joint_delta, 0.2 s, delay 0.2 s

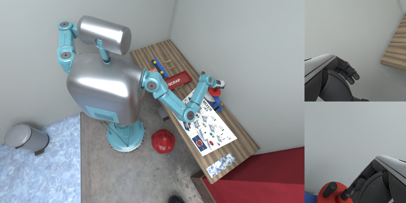R joints -25 49 44 106 10 -74 64, 298 -721 214, 16 -29 -94, 21 -92 32, 0, tips 21 44 81, 17 48 125, 6 44 75. L joints 88 36 -86 129 50 -105 103, 423 132 277, 3 1 -100, -96 -29 -3, 46, tips 16 -16 125, 22 -77 125, 4 -77 125. Torso joints 422. Base. Camera -415 -286 1107, 46 3 -88, 22 -97 8

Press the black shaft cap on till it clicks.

R506491482484486520508500t500500500i500500500m500500500 L500497500497500499500501t500500500i500500500m500500500
